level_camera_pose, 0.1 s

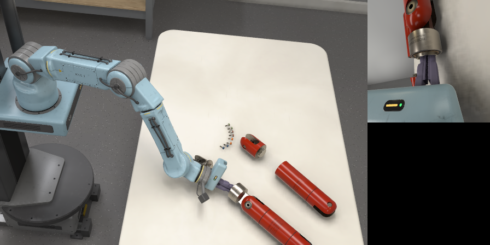R 235 1289 883, 92 30 -25, -37 88 -30, 2. Base. Camera 1317, 5 74 67, 100 -6 0
R559822471592530475463588470002 B500500500

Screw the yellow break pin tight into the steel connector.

R559822472582546467443566451008
